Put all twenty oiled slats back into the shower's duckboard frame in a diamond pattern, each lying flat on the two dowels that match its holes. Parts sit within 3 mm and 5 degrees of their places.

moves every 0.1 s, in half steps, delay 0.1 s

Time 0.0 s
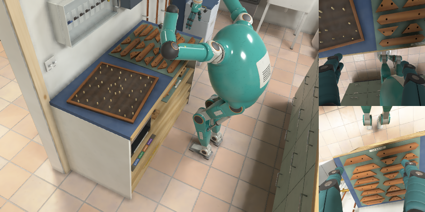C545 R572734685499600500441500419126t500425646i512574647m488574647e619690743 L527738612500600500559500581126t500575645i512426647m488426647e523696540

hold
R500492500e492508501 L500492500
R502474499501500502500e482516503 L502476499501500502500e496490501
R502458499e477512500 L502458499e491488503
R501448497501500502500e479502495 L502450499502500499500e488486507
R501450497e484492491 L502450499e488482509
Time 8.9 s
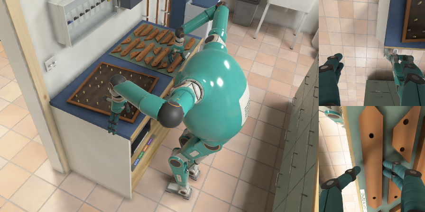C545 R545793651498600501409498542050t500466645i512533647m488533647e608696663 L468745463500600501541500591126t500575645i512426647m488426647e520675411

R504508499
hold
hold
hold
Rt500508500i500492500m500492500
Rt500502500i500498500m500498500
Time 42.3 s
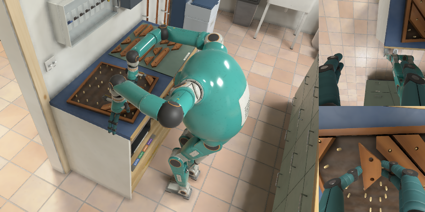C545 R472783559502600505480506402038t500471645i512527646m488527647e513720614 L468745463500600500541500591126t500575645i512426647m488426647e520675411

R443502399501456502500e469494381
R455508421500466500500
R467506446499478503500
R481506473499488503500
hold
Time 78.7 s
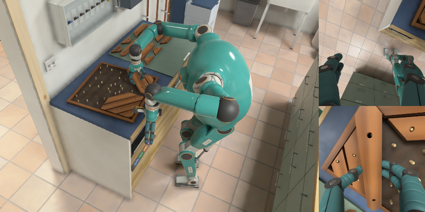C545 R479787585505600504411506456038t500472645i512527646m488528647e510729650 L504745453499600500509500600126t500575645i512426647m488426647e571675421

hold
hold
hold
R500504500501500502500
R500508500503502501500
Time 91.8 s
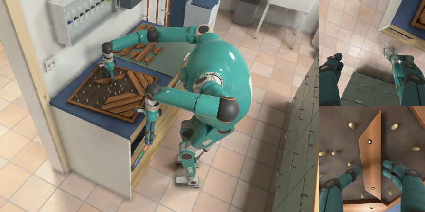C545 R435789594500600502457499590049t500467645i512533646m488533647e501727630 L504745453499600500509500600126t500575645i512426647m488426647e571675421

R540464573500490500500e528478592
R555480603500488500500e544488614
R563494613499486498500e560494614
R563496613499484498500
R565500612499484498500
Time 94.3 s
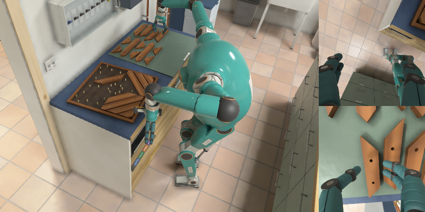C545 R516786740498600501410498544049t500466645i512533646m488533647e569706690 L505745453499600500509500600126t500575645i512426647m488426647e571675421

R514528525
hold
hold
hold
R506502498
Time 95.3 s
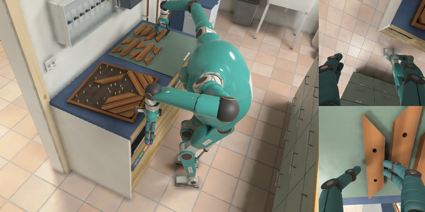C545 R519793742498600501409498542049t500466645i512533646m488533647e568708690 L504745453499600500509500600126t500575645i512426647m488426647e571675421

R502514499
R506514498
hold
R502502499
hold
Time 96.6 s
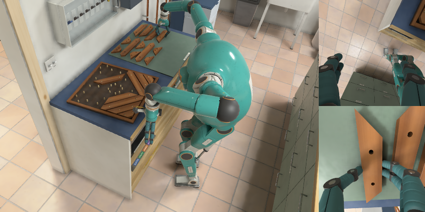C545 R520795742498600501409498542039t500472645i512528646m488528646e568709690 L504745453499600500509500600126t500575645i512426647m488426647e571675421

R497474499t500518494i500484496m500484496
R493450492
R474440465500494500500
R451448433499488498500
R432468410499486498500
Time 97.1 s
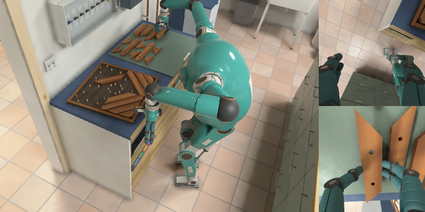C545 R516785737498600501408498539038t500473645i512528646m488528646e571702689 L505745453499600500509500600126t500575645i512426647m488426647e571675421

R423488401498486501500
R419498398498484501500
R421500397500484500500
R420500395500484500500
R420500395498484501500
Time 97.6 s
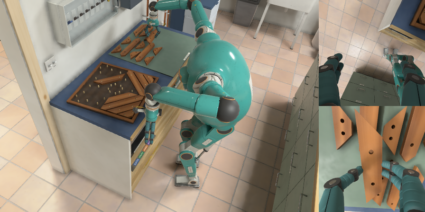C545 R495782710498600501403498526038t500473645i512528646m488528646e564704689 L504745453499600500509500600126t500575645i512426647m488426647e571675421

R419502396498484501500e443528489
R419502396498484501500
R420500395500484500500
R423500396500484500500
R421500397500484500500
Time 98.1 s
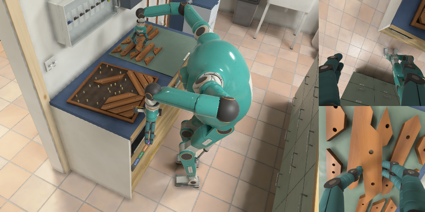C545 R474782682498600500401498511038t500473645i512528646m488528646e547713684 L504745453499600500509500600126t500575645i512426647m488426647e571675421

R419500398500484500500
R419502396500484500500
R421502397500484500500
R424502400500484500500e419514432
R430502409500486500500e427508429
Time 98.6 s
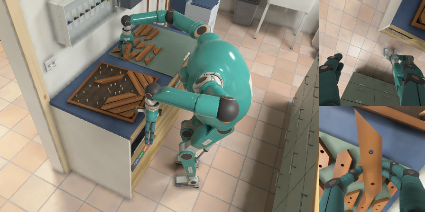C545 R452782654499600500400499496038t500473645i512528646m488528646e524721669 L504745453499600500509500600126t500575645i512426647m488426647e571675421

R443504427501490502500e443508438
R462510448501492502500e462508454
R480506475
R495502493
R500498500
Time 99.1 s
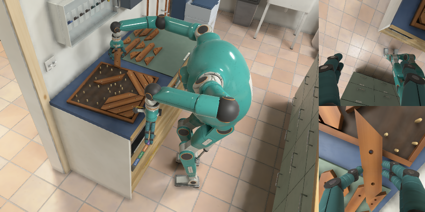C545 R441784640499600500401499489038t500473645i512528646m488528646e515722659 L504745453500600500509500600126t500575645i512426647m488426647e571674421

hold
hold
B502504506
B505510516
B508518527
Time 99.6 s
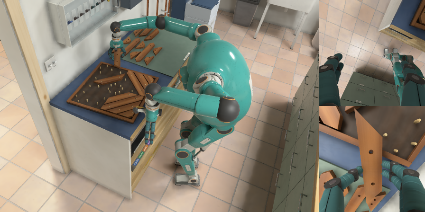C545 R440784638498600500401498488038t500473645i512528646m488528646e512722656 L505744451499600500508500600126t500575645i512426647m488426647e572674419

B511524536
B514529544
B515533550
B516535552
B516534552
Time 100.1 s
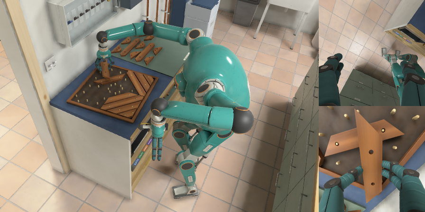C545 R420784599498600500404498472038t500473645i512528646m488528646e487722626 L513745425499600500492500600126t500575645i512426647m488426647e586674402

B515532549
B513529544
B510524536
B508518527
B505510517
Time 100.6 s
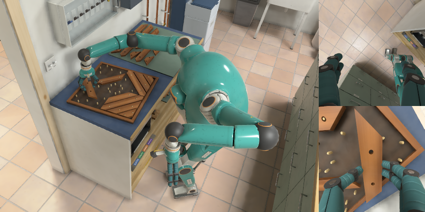C545 R406784555498600500410499457038t500473645i512528646m488528646e469722596 L527745399499600500476499597126t500575645i512426647m488426647e601674389

hold
hold
hold
hold
hold
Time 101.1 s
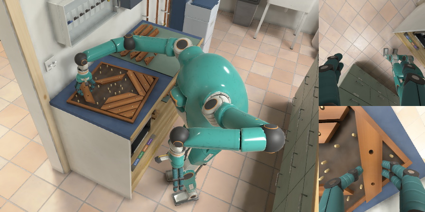C545 R405784551498600500411498455038t500473645i512528646m488528646e468722594 L529745397499600500474500597126t500575645i512426647m488426647e602674389

hold
hold
R491502503
R483506506
R485516506
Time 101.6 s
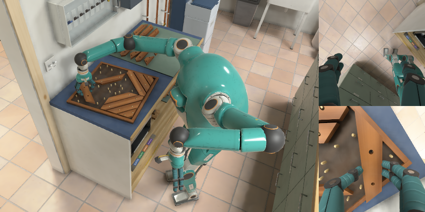C545 R404784551498600500411498455038t500473645i512528646m488528646e467722592 L529745397499600500474500597126t500575645i512426647m488426647e602674389

R493524503
R498518501
hold
hold
R500500500
R501504502
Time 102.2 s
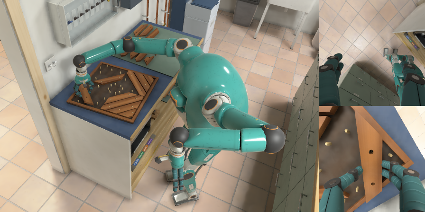C545 R402787552498600500411498455038t500473645i512528646m488528646e467724591 L529745396499600500474500597126t500575645i512426647m488426647e602674389

R501508504501502502500
R501510502
R501512502
R500512500
R500510500
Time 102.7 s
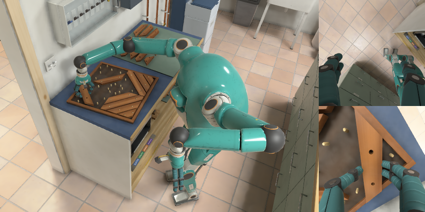C545 R403790552497600500410498456038t500473645i512528646m488528646e468725592 L529745396499600500474500597126t500575645i512426647m488426647e602674389

R500508500
R500508500
R500508500
R500508500
hold
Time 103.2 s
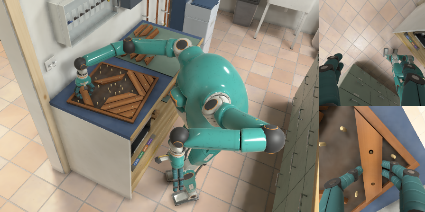C545 R403792552498600500410498456038t500473645i512528646m488528646e468727591 L529745396499600500474500597126t500575645i512426647m488426647e602674389

R500502500
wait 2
Rt500517495i500487497m500486496
Rt500508498i500494499m500494499
Rt500499500i500501500m500501500
Rt500498500i500502500m500502500
Rt500497500i500503500m500503500
Rt500497500i500503500m500503500
hold
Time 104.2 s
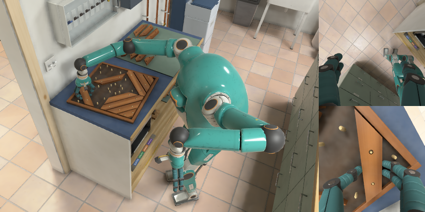C545 R403793552497600500410498456047t500468645i512532646m488532647e468727591 L529745396499600500474500597126t500575645i512426647m488426647e602674389

Rt500498500i500501500
Rt500498500i500501500
R501484504
R505460507
R520452531500506500500
R543462565500512500500
R562480592499518498500
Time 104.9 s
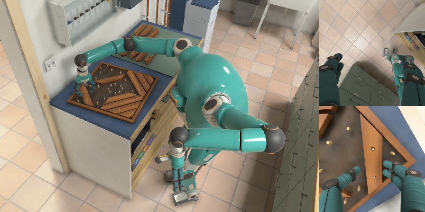C545 R406785557497600500409497459049t500467645i512533646m488532647e471722602 L529745396499600500474500597126t500575645i512426647m488426647e602674389

R570492602499520498500e558472609
R571498606499522498500
R571498604499522498500
R573500603499522498500
R571500606499520498500
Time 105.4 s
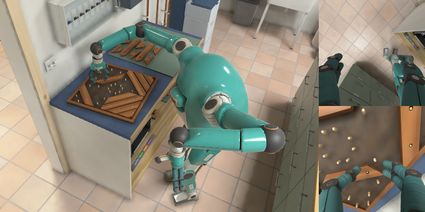C545 R424784584497600500403497477049t500467645i512533646m488532647e489714628 L529745396499600500474500597126t500575645i512426647m488426647e602674389

R571500606499520498500
R571500604499522498500
R571500604499522498500
R571498606500522500500
R571498606500522500500
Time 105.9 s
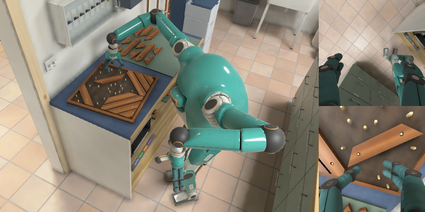C545 R443784613498600500400498497049t500467645i512533646m488532647e511697641 L529745396499600500474500597126t500575645i512426647m488426647e602674389

R571498604499520498500
R571500604499520498500
R569500605500522500500
R569500606500522500500e543458495
R571498606499522498500e539470496
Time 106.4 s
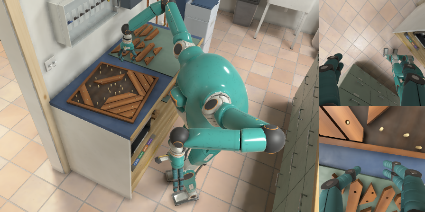C545 R462784641498600500401498517049t500467645i512533646m488532647e525680640 L529745396499600500474500597126t500575645i512426647m488426647e602674389

R571498604500522500500
R571500604502522499500
R567504601502520499500
R563512594500518500500
R549520576500516500500
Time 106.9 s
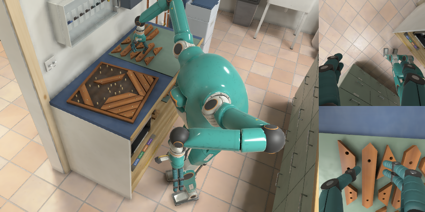C545 R481784668498600501407498535049t500467645i512533646m488532647e531677640 L529745396499600500474500597126t500575645i512426647m488426647e602674389

R533528549500510500500
R517524523501506497500
hold
R501502502
hold
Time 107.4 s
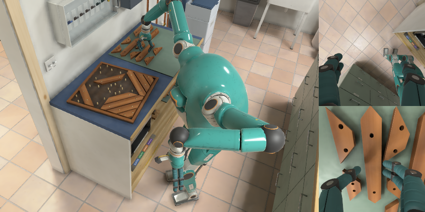C545 R487789678499600501409499542049t500467645i512533646m488532647e530680641 L529745396499600500474500597126t500575645i512426647m488426647e602674389

hold
R503502497501498502500
R508502493
R506506493
R503512497
R500514500
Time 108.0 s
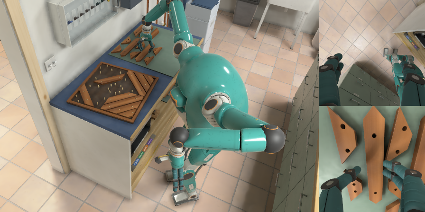C545 R488790677498600501409498541049t500467645i512533646m488532647e530680641 L529745396499600500474500597126t500575645i512426647m488426647e602674389

R501510502
R500506500
hold
hold
hold
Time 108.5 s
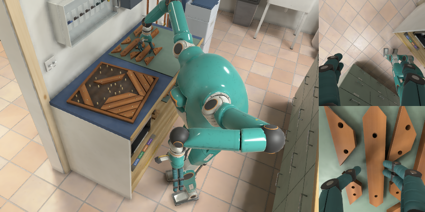C545 R488792677498600501409498541049t500467645i512533646m488532647e530681642 L529745396499600500474500597126t500575645i512426647m488426647e602674389

hold
R502502499
R504502499
R506502498
R509502497
R509502497
R509502497
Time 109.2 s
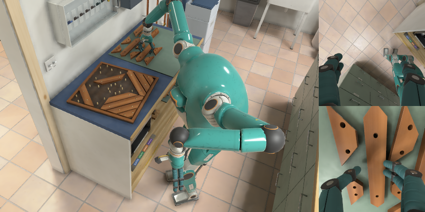C545 R490792676498600501409498541050t500467645i512534646m488533647e530680641 L529745396499600500474500597126t500575645i512426647m488426647e602674389

R509502497
R509502495i500499501
R509502495
R509502497
R509502497
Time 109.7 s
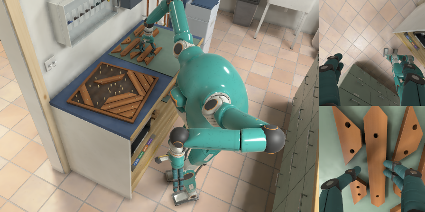C545 R492792675498600501409497541050t500467645i512534647m488534647e531678641 L529745396499600500474500597126t500575645i512426647m488426647e602674389

R507502497i500498500m500498500
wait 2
Ri500498500m500498500
R500502500i500497500
R493502503m500497500
R483504506497500499500
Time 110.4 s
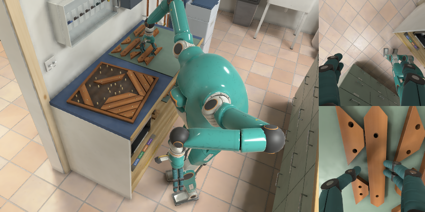C545 R493792675498600501409498541050t500467645i512533647m488533647e532678641 L529745396499600500474500597126t500575645i512426647m488426647e602674389

R484508508m500499500
R491514505499500498500i500501500m500501500
R498514501i500502500
R502510499
R504506499m500501500
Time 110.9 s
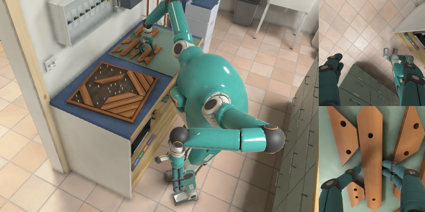C545 R490795676499600500409499541048t500467645i512532647m488532647e529681642 L529745396499600500474500597126t500575645i512426647m488426647e602674389

hold
R500502500
hold
Rt500501501i500498500m500498500
Rt500509501i500495500m500495500
Rt500506500
Ri500495500m500495500
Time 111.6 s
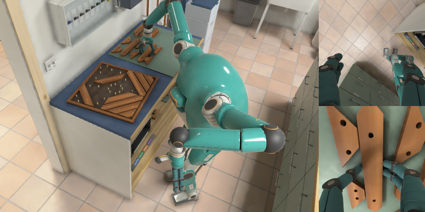C545 R491795676499600500409499541042t500470646i512530647m488530647e529681642 L529745396499600500474500597126t500575645i512426647m488426647e602674389

Rt500501500i500499500m500499500
Rt500507498i500496499m500496499
Rt500515496i500491498m500491498
Rt500522493i500485496m500485496
R500500500m500485496
R499484498i500484496m500484496
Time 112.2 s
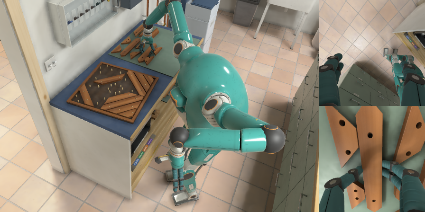C545 R491795676499600500409499541038t500473645i512529646m488529646e529681642 L529745396499600500474500597126t500575645i512426647m488426647e602675389

R495460498
R472448483500494500500
R441450462501488502500
R415466444501482502500
R402484436501480502500
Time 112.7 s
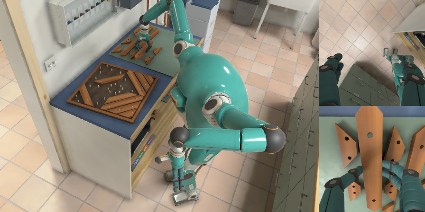C545 R480784669498600501406498534038t500473645i512528646m488528646e531677640 L529745396499600500474500597126t500575645i512426647m488426647e602674389

R396496432501478502500
R395500430501478502500
R397500425501478502500
R404500419499478503500
R412500411499478503500
